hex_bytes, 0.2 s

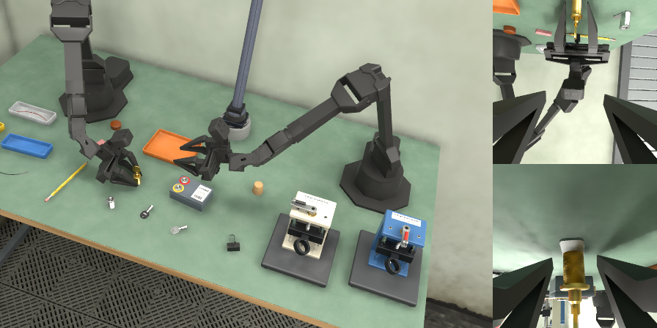R -209 1088 997, 74 66 -11, 14 1 99, 38. L -83 948 964, -95 23 23, -23 -1 -97, 50. Camera 1106, 7 71 70, 100 -9 0

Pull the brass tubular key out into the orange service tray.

8008008008008008009308008008008008008003E1
